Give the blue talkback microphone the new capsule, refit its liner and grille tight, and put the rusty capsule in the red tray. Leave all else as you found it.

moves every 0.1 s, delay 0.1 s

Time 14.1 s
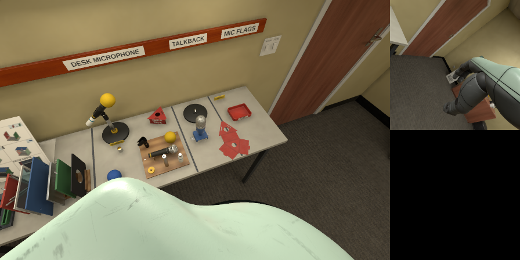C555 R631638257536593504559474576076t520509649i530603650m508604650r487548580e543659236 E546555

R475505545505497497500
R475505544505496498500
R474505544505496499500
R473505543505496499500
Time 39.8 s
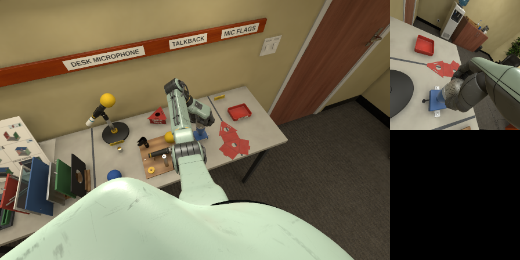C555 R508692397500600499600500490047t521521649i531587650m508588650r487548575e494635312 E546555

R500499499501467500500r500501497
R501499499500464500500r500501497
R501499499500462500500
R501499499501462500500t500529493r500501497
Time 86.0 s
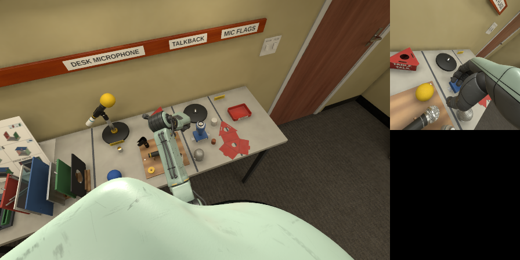C555 R475688380494600504558500581043t519525648i531586650m508587650r487549580e496659275 E546555

R449500495501497502500
R449500495501497503500
R450500494501498503500
R450499494501498502500
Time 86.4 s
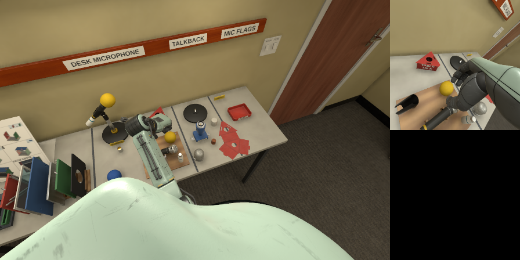C555 R450688378490599506555500584043t519525648i531586650m508587650r487549580e486656276 E546555

R450500494501497502500
R449500495501497503500
R449500495501497503500
R450500494501497502500
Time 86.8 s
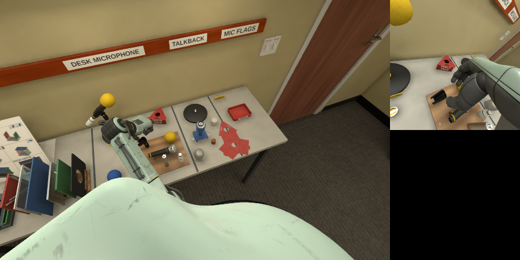C555 R426688376487599507551500586043t519525648i531586650m508587650r487549580e476652279 E546555

R450501494501498502500
R451504494501498502500
R454510495501498502500
R461519496501498502500
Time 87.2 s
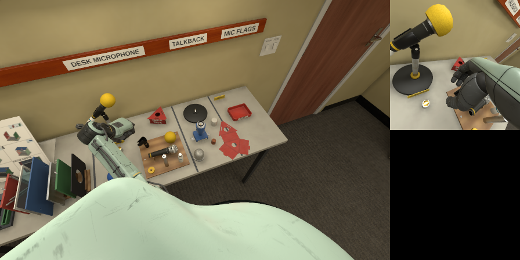C555 R404691373485599508549500587043t519525648i531586650m508587650r487549580e465646282 E546555

R469525496501498502500
R480528497
R489528499500499502500
R496526500
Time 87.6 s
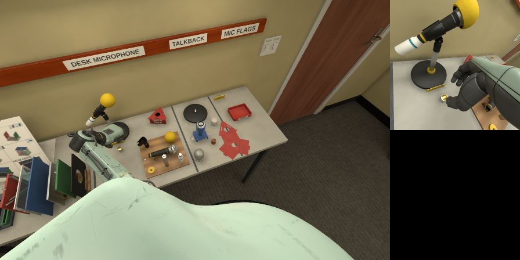C555 R394703372483598508547500588043t519525648i531586650m508587650r487549580e459642283 E546555

R499522500500499501500
R500517499
R501512499
R501506500
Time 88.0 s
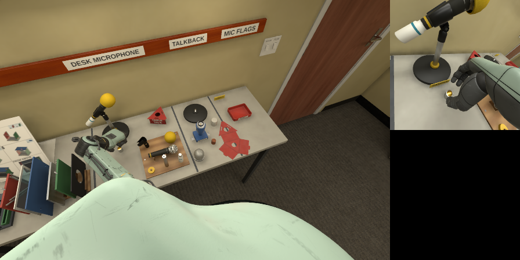C555 R393710372482598508546501589043t519525648i531586650m508587650r487549580e458641283 E546555

R501502500501500500500
hold
R500500500
hold
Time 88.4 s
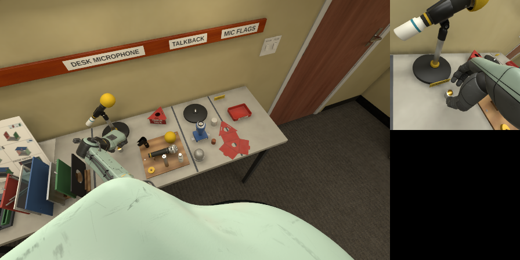C555 R393711372482598509546500589043t519525648i531586650m508587650r487549580e458642283 E546555

hold
R501508502
R503516503
R503518502
R501516502
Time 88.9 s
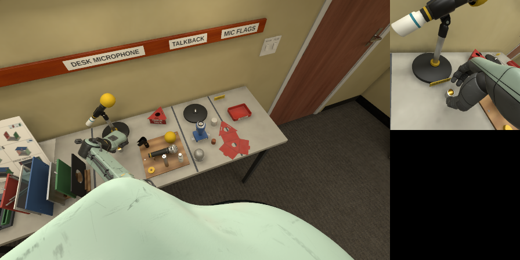C555 R394716373483598509546500589043t519525648i531586650m508587650r487549580e457640285 E546555

R500513501
R500509500
hold
R500501500
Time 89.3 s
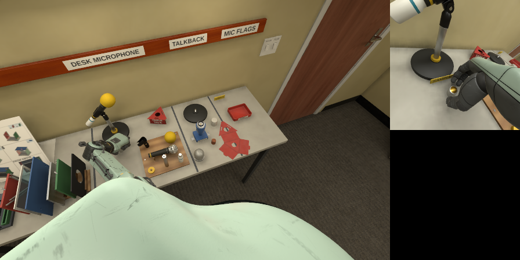C555 R394721373483598509546500589043t519525648i531586650m508587650r487549580e456639286 E546555

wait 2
R500499500
hold
Rt500501500i500499500m500498500
Rt500505500i500496500m500495500
Rm500495500
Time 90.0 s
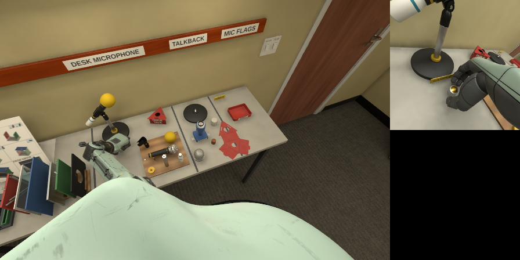C555 R394721373482598509546500589042t519525648i531586650m508587650r487549580e456638286 E546555

Rt500504500i500496500m500495500
Rt500504500i500496500m500495500
Ri500496500m500495500
Rt500504500i500496500m500495500
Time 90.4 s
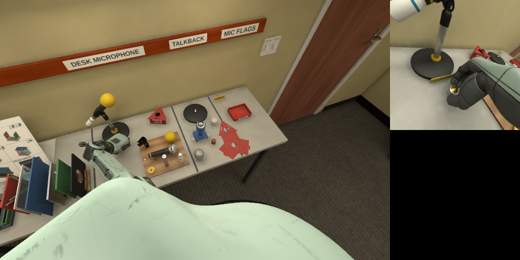C555 R394721373482598509546500589032t519530649i531581650m508580650r487549580e456638286 E546555

Rt500504500i500496500m500495500
Rt500504500i500496500m500495500
Rt500504500i500496500m500495500
Rt500499500i500496500m500499500
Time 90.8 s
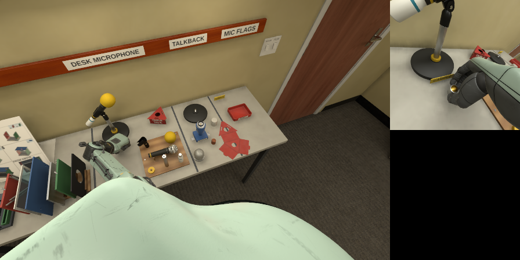C555 R394721373482598509546500589022t520534649i531576650m508574650r487549580e456638286 E546555

Ri500495500
Rt500504499i500499500m500497499
Rt501511498i499498499m500494498r500500498
R500499500t501512498r500500496
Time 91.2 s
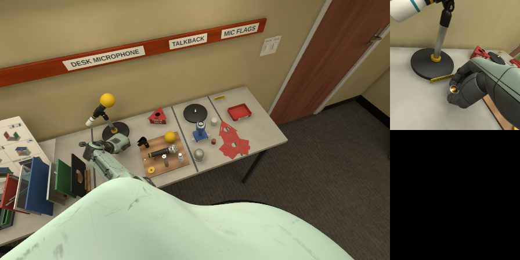C555 R394721373482598509546500589021t519533649i531573650m508573650r487549580e456638286 E546555

R500493500t501512498i499497499
R500484500500501500500t500511497i499496498m500494497r500500496
R501475500r500500497
R502468499500501500500t500511497i499495498r500500497
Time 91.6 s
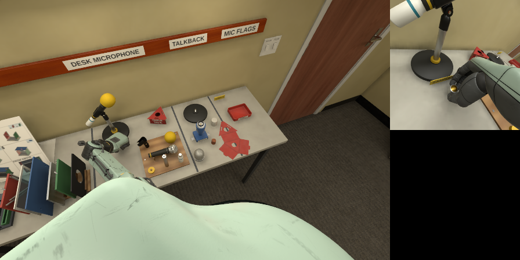C555 R394716373482598509547500588018t520536649i530574650m508572650r487549575e458640284 E546555

R506461501t500512497m499493497r500500497
R510455502500502500500t501513496i499494499m499492497r500501497
R519455504499503500500t501515496r500501497
R527459506499503500500i499493498r500501497
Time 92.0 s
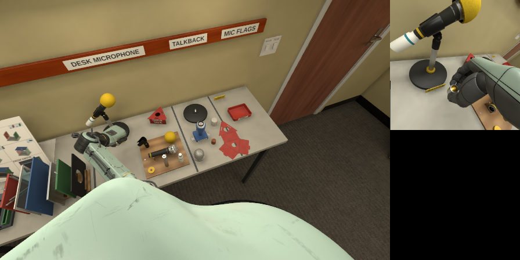C555 R397701374482598510548500588018t520536649i530574649m508572650r487549572e461643283 E546555

R536467508500503500500r500501497
R543474510500503499500t500514496
R548484510500503499500
R550492511500503500500r499501499
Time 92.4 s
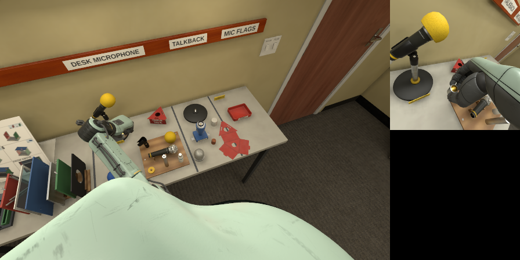C555 R412685377483598510552500585018t520537649i530574650m508572650r487550568e468647282 E546555

R551496512500503500500
R551497511500503499500
R551499511500504499500
R551499511500504500500
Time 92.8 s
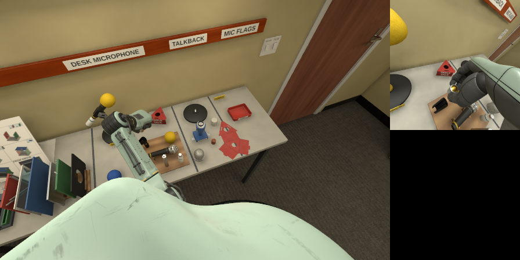C555 R437683382483598511556500583018t520537648i530574650m508572650r486551567e482653281 E546555

R551498511500503500500
R551498510500503499500
R550498511500504499500
R550498511500504499500
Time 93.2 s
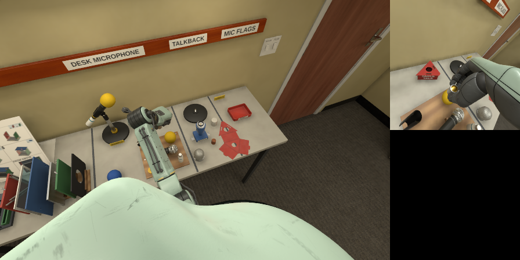C555 R460682387484598512561500580017t520537648i530574650m508572650r486551567e490656280 E546555

R550498510500503500500
R550498510500503500500
R549498510500503499500
R547498510500503499500
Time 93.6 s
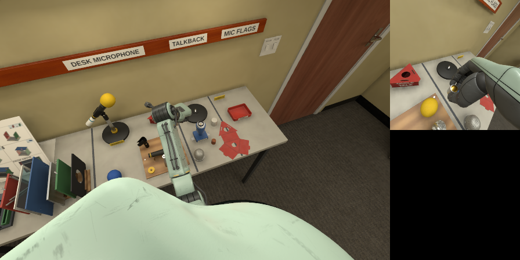C555 R483681392484598512564501577017t520537648i530574650m508572650r486551567e498656281 E546555

R543498510
R539498509501502500500
R534500507
R528503505500501499500
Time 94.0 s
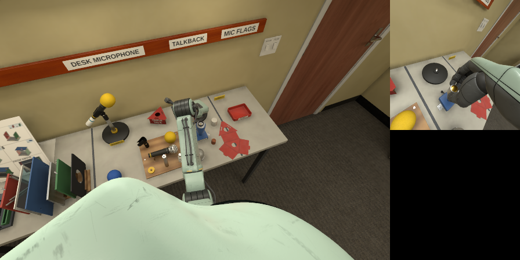C555 R500680395484598513566501575017t520537648i530574650m508572650r486551567e503656283 E546555

R518509504500501499500
R509514502t499512497i500495499m500493497
R503513500t499510498i500496499m500494498
R501510500
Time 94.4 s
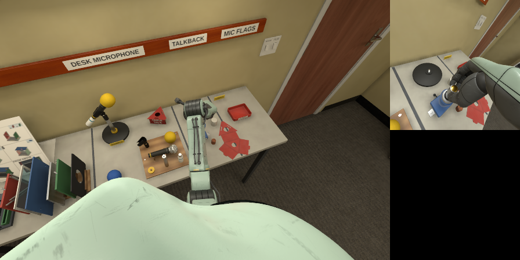C555 R509684397485598513567501574018t520537649i531574650m508572650r486551567e505656283 E546555

R500505500t500510497
hold
hold
R499501498t501516495i499493498m499491496r500500501
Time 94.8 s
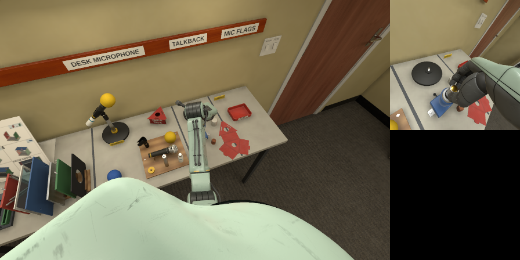C555 R509687397485598513567500574018t519536648i531574650m508573650r486551567e505656282 E546555

R498503497t501522493i498491497m499488494
R499504498i498490497
R500504500t502522493m500487494
R500504500
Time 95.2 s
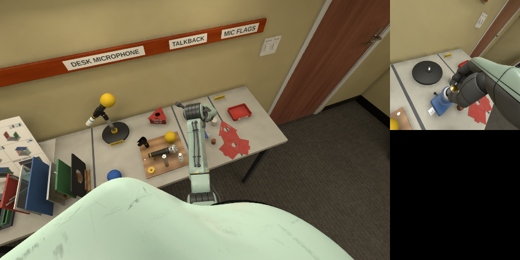C555 R508688397485598513567500574017t519537648i531573650m508572650r486551568e505657281 E546555

R500504500r500500499
R500505500t502525492i498489496m499486494
R499506500t502529490i498487495m499484493
Rt502522493i498490497m499487495
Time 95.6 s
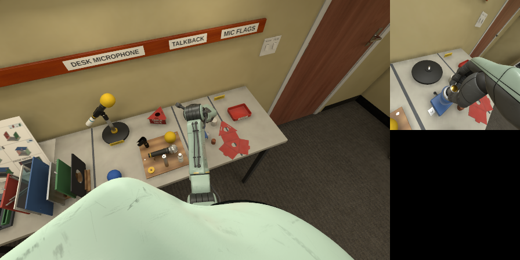C555 R508690397485598513567500574017t519537648i531573650m508572650r486551567e505657281 E546555

Rt502525492i498489497m499486494
Rt503529490i498488496m499484493
Rt503531488i498485495m499483492
R500504500
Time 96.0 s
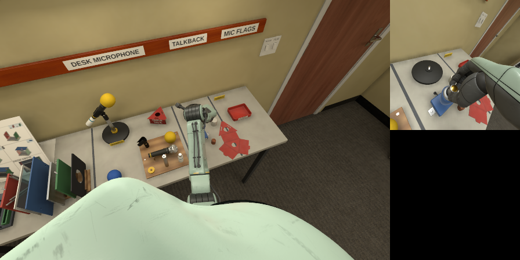C555 R508690397485598513567500574016t519537648i531573650m508572650r486551567e505657281 E546555

R500506500t503531488
R500508500
R500511500
R499513500
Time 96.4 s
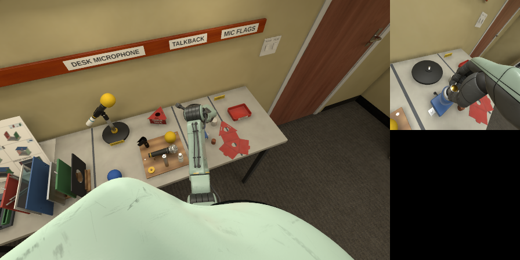C555 R509690398485598514567499574016t519538648i532572650m508572650r486551567e505657281 E546555

R499513500
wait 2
R499515500t505540483i496482493m499479490
R499517500t505542481i496481492m499478489
R499519500i496480492
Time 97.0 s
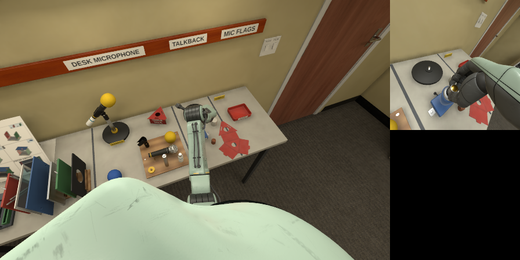C555 R509690398485598515567499574016t519538648i531572650m508572650r486551567e505657282 E546555

R499520500
hold
hold
R499510501
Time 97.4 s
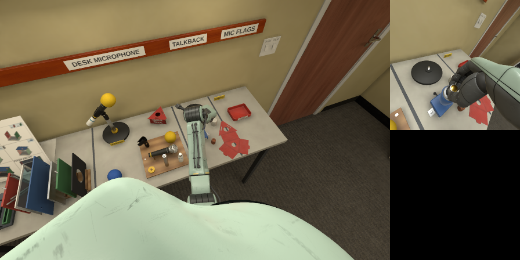C555 R509691398486598515567498574016t520537648i531572649m509572649r486551567e505657282 E546555

R499502500
R499499501
R499498501
R499498500
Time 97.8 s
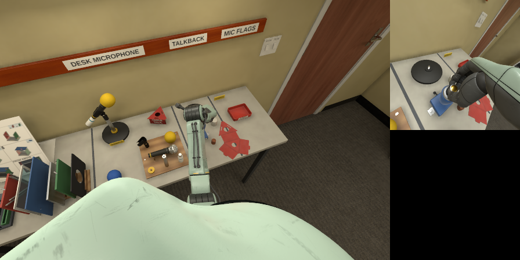C555 R509690396486598513567500574016t520537648i531572650m509572650r486551567e505657280 E546555

hold
hold
R500500500500500500500
hold
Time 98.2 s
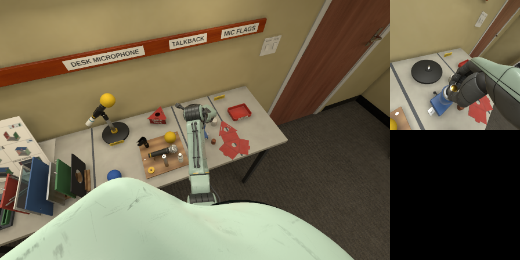C555 R509690396487598513568499574016t520537648i531572650m509572650r486551567e505657281 E546555

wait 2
R500499500t503527491i497488496m498486494
R499498500500499502500t500505499i500498499m500497499
Rt500499500i500501500m500501500
R500498500
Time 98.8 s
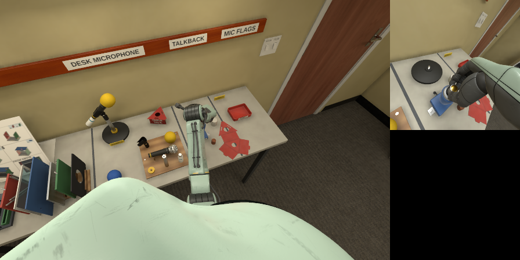C555 R509690396486598513567500574017t520537649i531573650m508573650r486551567e505657281 E546555

Rt500500499i500501500m500501500
R499498500500499500500t500500499m500501500
R499493500t501497500i500504500m500504500
R501487500t500493500i499508500m500509499r500498505
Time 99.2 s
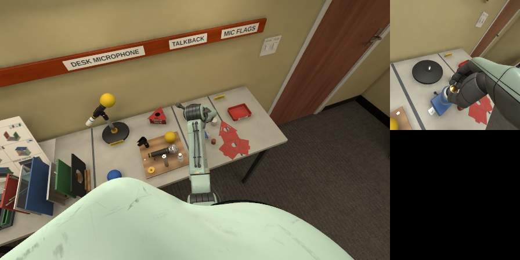C555 R508689397485598513566500575021t520535648i532575650m509575651r486551567e506657281 E546555

R504480502502500502500t500491501i499510500m500512499r501497507
R508478505504500505500t499491500i499511500m500511499r501497508
R519488513507500508500t500491500i500510500m499509500r501499507
R531500521510500511500t500492500i500509500m499507500r500500505
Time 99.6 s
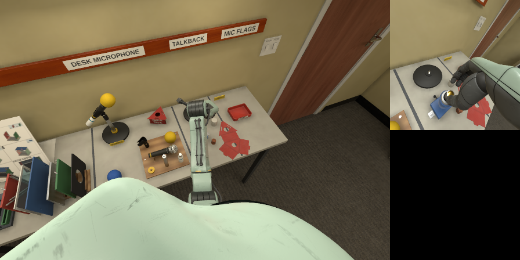C555 R511680399480596518566500575043t519525649i531587650m509588650r487548575e508656283 E546555

R538509525512501514500r500500504
R539515526514501515500r500500502
R535524523515501516500
R529531518515501516500
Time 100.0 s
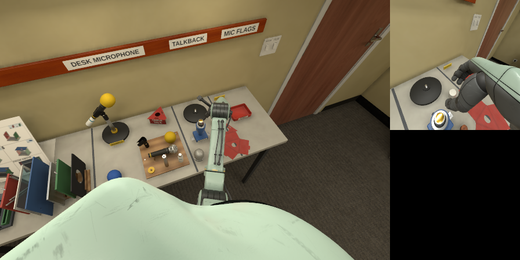C555 R526685410461585534566500575056t520519649i531594650m508594650r487548579e517656282 E546555

R521534512514501514500
R514535508512502512500
R509534504510502510500
R506531502508501508500
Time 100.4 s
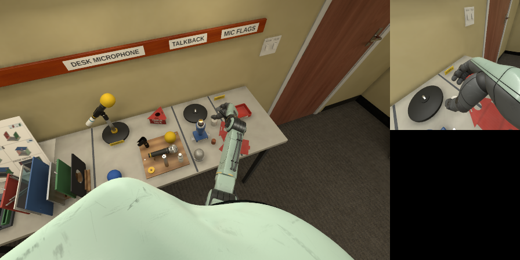C555 R533697416446569548567500575056t520519649i531594650m508594650r487548579e520656282 E546555

R504527500505501506500
R502522499504501504500
R501516499503501502500
R500512499501501502500
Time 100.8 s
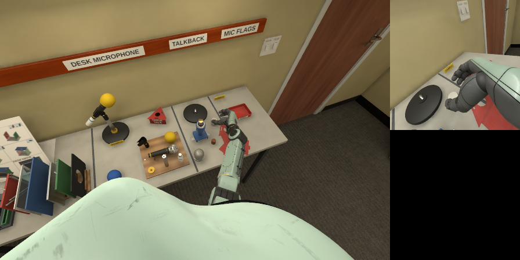C555 R535709417440558555567500574056t520519649i531594650m508594650r487548579e523654284 E546555

R500507500
hold
R500500500
hold
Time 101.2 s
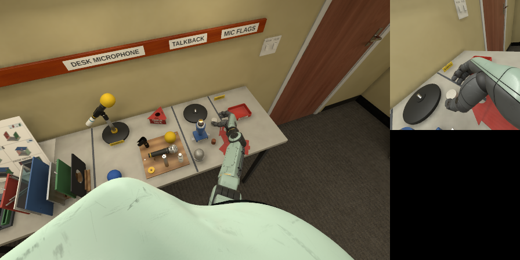C555 R535711417440557555568500573056t520519649i531594650m508594650r487548579e523654284 E546555

hold
hold
R496506504
R492513508
R493517507
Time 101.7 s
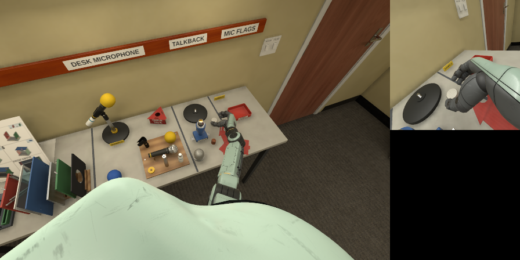C555 R533713418440557555568500574056t520519649i531594650m508594650r487548579e523654286 E546555

R496517504501500499500
R498514501
R500509500500500500500
R501505499
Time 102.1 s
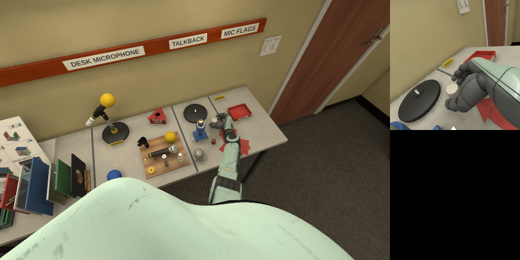C555 R532720420440557556568499574056t520519649i531594650m508594650r487548579e525650292 E546555

hold
hold
R499500501
hold
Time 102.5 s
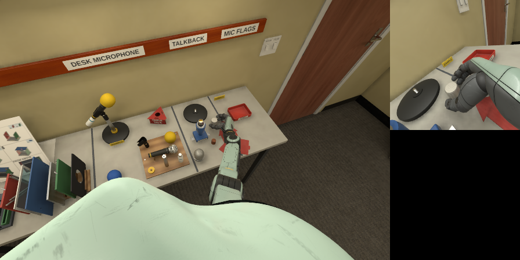C555 R532721419440557556568500574056t520519649i531594650m508594650r487548579e525650292 E546555

R500500500
Rt500503500i500498500m500498500
Rt500506500i500495500m500495500
Ri500495500
Rt500505500i500495500m500495500
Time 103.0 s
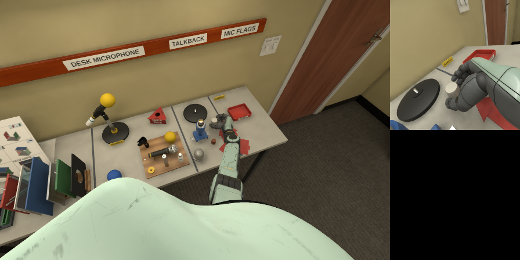C555 R532721420440557556568500574050t520522649i531591650m508591650r487548579e525650293 E546555

Rt500504500i500495500m500495500
Rt500504500i500495500m500495500
Rt500504500i500495500m500495500
Rt500504500i500494500m500495500
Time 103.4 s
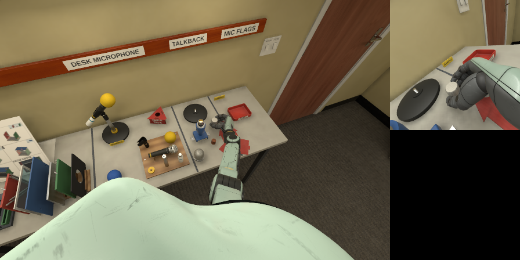C555 R532721420440557556568500574038t520527649i531584650m508584650r487548579e525650293 E546555

Rt499500500i500494500m500495500
Rt500503499i500499499m500499499
Rt500508498i499499499m500499499r500501497
Rr500500496
